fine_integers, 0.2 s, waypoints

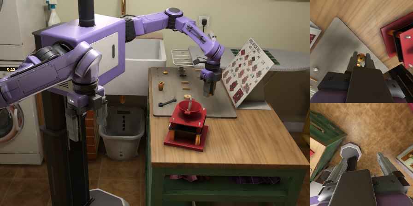R 352 -413 309, 0 0 -100, -21 -98 0, 94. L 479 334 132, 0 0 -100, -44 -90 0, 25. Base. Camera 873 -1079 851, -38 79 -48, 89 45 4
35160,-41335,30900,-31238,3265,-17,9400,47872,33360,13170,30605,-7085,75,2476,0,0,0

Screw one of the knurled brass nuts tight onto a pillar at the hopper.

35163,-41357,30899,-31246,3252,-27,9400,48072,32450,17059,30832,-6152,-58,17,0,-1,-4
